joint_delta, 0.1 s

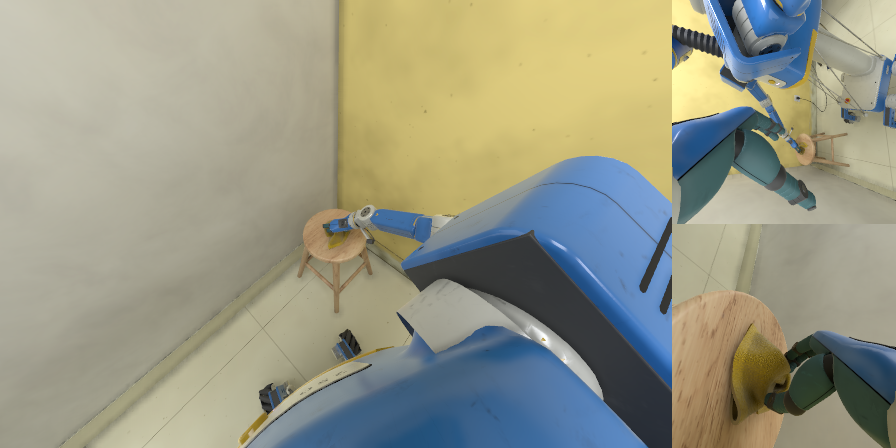R joints 22 43 -46 54 -54 19 55, 596 -355 495, 50 -21 -84, 43 90 3, 44, tips 15 19 124, 21 76 125, 4 81 125. L joints -31 77 62 122 141 -96 -94, 300 362 1043, 46 -21 -87, 42 91 0, 95, tips 15 8 124, 21 -102 126, 4 -101 126. Torso joints 499. Base. Head -33 53. Camera 115 -40 1281, 51 -33 -80, -54 -84 0

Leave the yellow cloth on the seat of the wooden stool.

R519590412622486438618509t500495500i499504499m500505500 L500500500500500500500499t500500500i500501500m500501500 B500500500 E500499
